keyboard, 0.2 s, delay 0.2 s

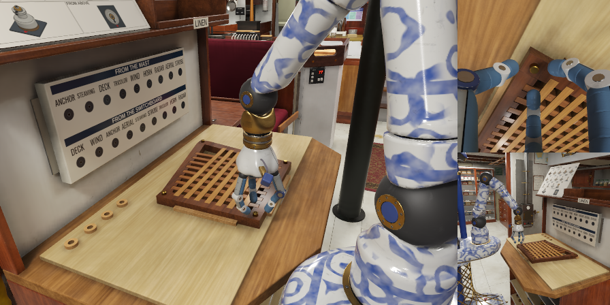R 52 418 605, -1 100 0, -92 -1 39, 38, tips 0 -28 147, 23 13 147, -23 13 147. Base. Camera 487, -1 43 90, 100 2 0

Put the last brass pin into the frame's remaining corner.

> d5 r37 s3 z28
